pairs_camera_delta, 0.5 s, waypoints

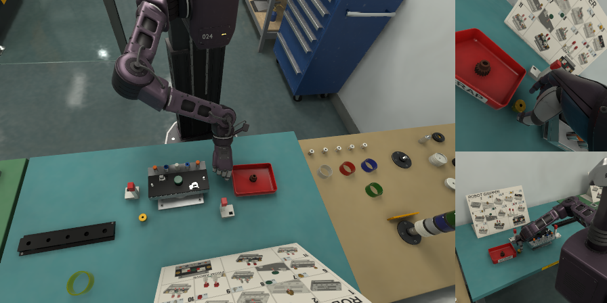R -9 67 778, -10 52 85, 10 86 -51, 29, tips 13 11 105, 13 67 105, 5 36 62, -8 34 56, -18 33 50. Base. Camera 749, 10 -51 -85

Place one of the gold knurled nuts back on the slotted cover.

position x=-2 y=+11 z=+22 rotation rx=+0.3 ry=-0.7 rz=-0.3 grip=-13 thumb thumb_x=+0 thumb_y=+9 thumb_z=+0 index index_x=+0 index_y=-10 index_z=+0 middle middle_x=+0 middle_y=+0 middle_z=-1 ring ring_x=+0 ring_y=+0 ring_z=+0 little little_x=+0 little_y=+0 little_z=+0 | base forward=+0 left=+0 turn_left=+0.0
